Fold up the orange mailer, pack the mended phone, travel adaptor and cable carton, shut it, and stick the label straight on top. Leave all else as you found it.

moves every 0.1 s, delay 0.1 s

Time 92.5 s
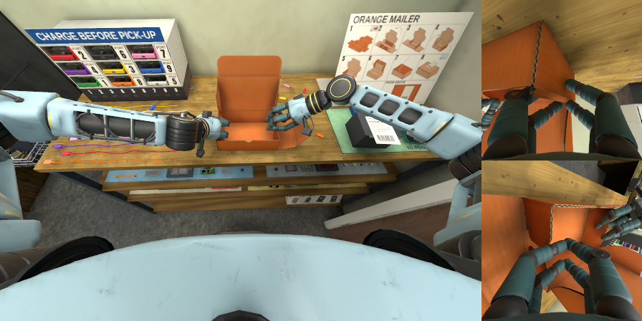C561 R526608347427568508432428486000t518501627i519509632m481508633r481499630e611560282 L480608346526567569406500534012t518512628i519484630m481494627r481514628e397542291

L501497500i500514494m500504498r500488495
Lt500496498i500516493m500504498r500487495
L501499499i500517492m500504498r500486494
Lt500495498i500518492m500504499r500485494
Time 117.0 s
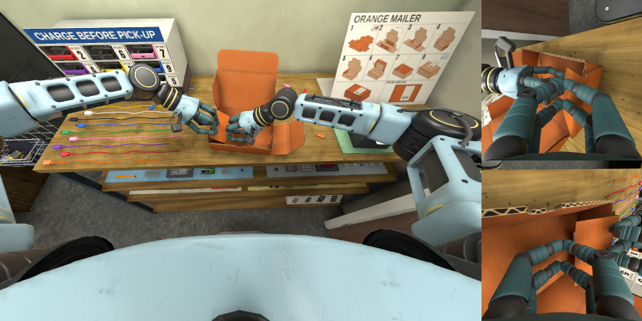C562 R491616341434574512427433513000t519496627i519506627m481503627r481493627e592562297 L477603338571571496430571505000t519507629i519497630m481497630r481507630e391544284

Rt500502499i500495498m500495497r500505497 L502509498t500491496i500519489m500519489r500482490
Rt500495502i500505502m500504502r500496502 Lt500485491i500530479m500530479r500472481
Rt500494502i500507502m500506502r500494502 Lt500485491i500531478m500531478r500472481
Ri500507503m500505502
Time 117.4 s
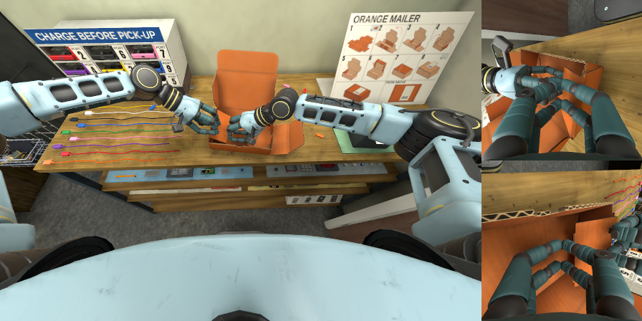C561 R492616341434574512427433513000t519493629i519507627m481506628r481491628e593562297 L478603339570571496429570505000t518505628i519495631m481495631r481505629e391544285

R499499501500501501500t500502499i500501500m500498499r500502499
Rt500512495i500489495m500484492r500516493 Lt500485493m500532478r500473482
Rt500519490i500479487m500474483r500527484
R500500500t500515491m500478485r500522486
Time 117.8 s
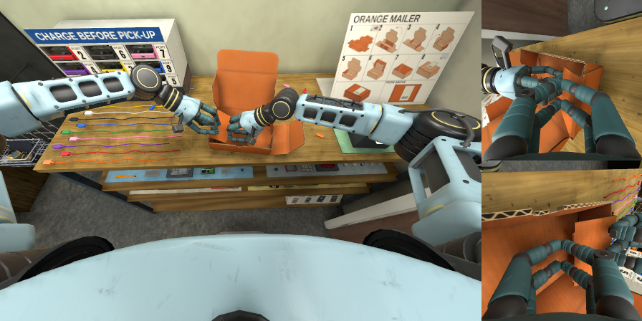C561 R492616342434574512427433514000t519494628i519505626m481504627r481493627e593562297 L478603339570571496429570505000t518504628i519495631m481495631r481505629e391544285

Rt500509496i500489494m500486492r500514493
Rt500502499i500498499m500496498r500504498 Li500532478
Rt500495502i500508503m500505502r500494502
Rt500495502i500509503m500506502r500493502
Ri500508503m500505502r500495502
Rt500503499i500501501m500496499r500504499
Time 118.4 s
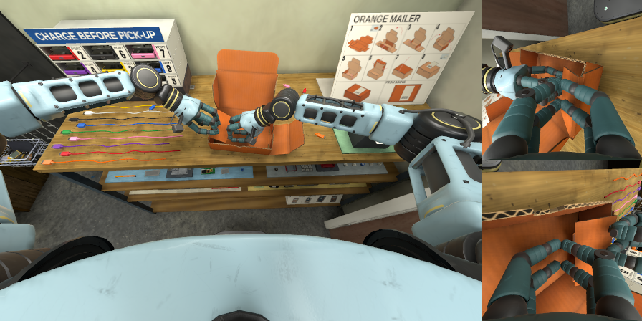C561 R492616342434574512427433514000t519491629i519507626m481507628r481489628e593562297 L478603339570571496429570505000t518504628i519495631m481495631r481504629e391544285

Rt500512494i500489495m500483491r500518492
Rt500519490i500480488m500474483r500527484
Rt500515491m500478485r500522486
Rt500508496i500490495m500487493r500513493 Lt500486492
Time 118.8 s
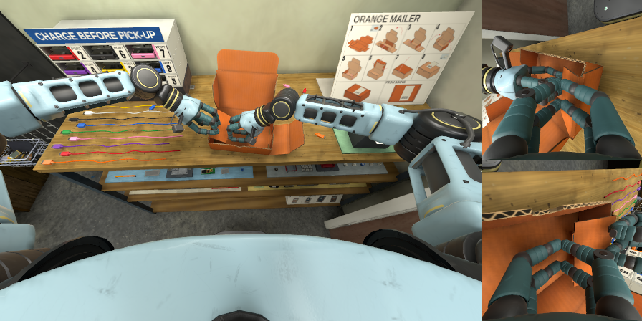C561 R492616342434574512427433514000t519494628i519505626m481503627r481493627e593562297 L478603339570571496429570505000t518504628i519495631m481495631r481504629e391544285

Rt500501500i500499500m500497499r500503499
Rt500494503i500509504m500506503r500493503
Rt500495502i500509503m500506502
Rr500495501
